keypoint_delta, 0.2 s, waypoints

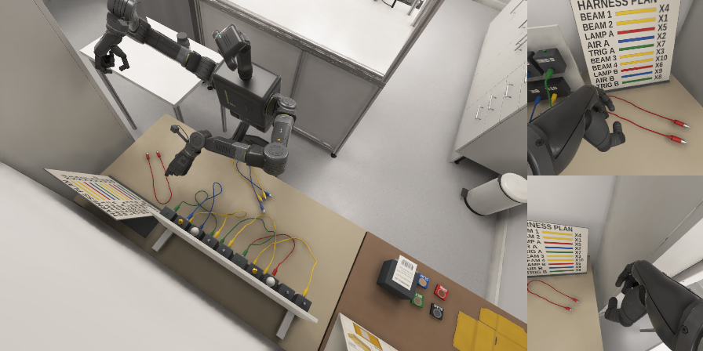R -482 703 745, 11 96 -25, -91 0 -41, 13, tips 17 27 106, 17 66 108, 6 44 74, -10 40 66, -21 39 59. L -316 992 510, -47 85 23, 40 -3 92, 12, tips 17 -28 107, 17 -66 108, 6 -44 74, -10 -40 66, -22 -39 59. Base. Camera 1105, 8 89 44, 100 -9 0

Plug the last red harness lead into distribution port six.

R500500500496500498505500501t500500500i500500500m500500500r500500500l500500500 L470510512518499520503499519t500500500i500500500m500500500r500500500l500500500 B500500500
